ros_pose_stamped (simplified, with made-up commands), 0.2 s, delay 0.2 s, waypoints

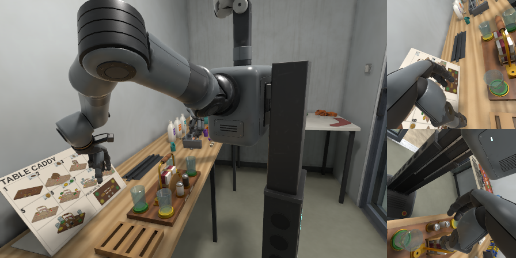R 334 -98 259, 19 28 -94, -86 51 -3, 44, tips 17 16 124, 26 77 125, 6 77 125, -13 40 66. L 439 349 230, -1 0 -100, -71 71 0, 72, tips 17 -2 123, 28 -90 125, 6 -91 124, -13 -40 66. Base. Camera -183 691 545, 53 -80 -27, -84 -53 -6
right_pose: {position: {x: 0.3335, y: -0.0979, z: 0.2591}, orientation: {x: -0.491, y: 0.854, z: 0.075, w: 0.156}}
right_gripper: {position: 0.0443}
right_thumb: {thumb_x: 0.0168, thumb_y: 0.0161, thumb_z: 0.1235}
right_index: {index_x: 0.0262, index_y: 0.0765, index_z: 0.1246}
right_middle: {middle_x: 0.0056, middle_y: 0.0773, middle_z: 0.1248}
right_ring: {ring_x: -0.0131, ring_y: 0.0400, ring_z: 0.0663}
left_pose: {position: {x: 0.4391, y: 0.3488, z: 0.2295}, orientation: {x: 0.381, y: -0.924, z: -0.001, w: 0.003}}
left_gripper: {position: 0.0720}
left_thumb: {thumb_x: 0.0166, thumb_y: -0.0022, thumb_z: 0.1235}
left_index: {index_x: 0.0275, index_y: -0.0904, index_z: 0.1249}
left_middle: {middle_x: 0.0056, middle_y: -0.0911, middle_z: 0.1245}
left_ring: {ring_x: -0.0131, ring_y: -0.0402, ring_z: 0.0665}
base: {forward: 0.0000, left: 0.0000, turn_left: 0.000}

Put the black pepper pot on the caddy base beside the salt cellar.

right_pose: {position: {x: 0.3615, y: -0.1557, z: 0.2963}, orientation: {x: -0.490, y: 0.854, z: 0.073, w: 0.156}}
right_gripper: {position: 0.0447}
right_thumb: {thumb_x: 0.0169, thumb_y: 0.0161, thumb_z: 0.1236}
right_index: {index_x: 0.0265, index_y: 0.0765, index_z: 0.1246}
right_middle: {middle_x: 0.0056, middle_y: 0.0777, middle_z: 0.1247}
right_ring: {ring_x: -0.0131, ring_y: 0.0400, ring_z: 0.0664}
left_pose: {position: {x: 0.4392, y: 0.3485, z: 0.2296}, orientation: {x: 0.379, y: -0.925, z: -0.002, w: 0.004}}
left_gripper: {position: 0.0726}
left_thumb: {thumb_x: 0.0167, thumb_y: -0.0017, thumb_z: 0.1234}
left_index: {index_x: 0.0277, index_y: -0.0895, index_z: 0.1249}
left_middle: {middle_x: 0.0056, middle_y: -0.0915, middle_z: 0.1250}
left_ring: {ring_x: -0.0133, ring_y: -0.0402, ring_z: 0.0666}
base: {forward: 0.0000, left: 0.0000, turn_left: 0.001}
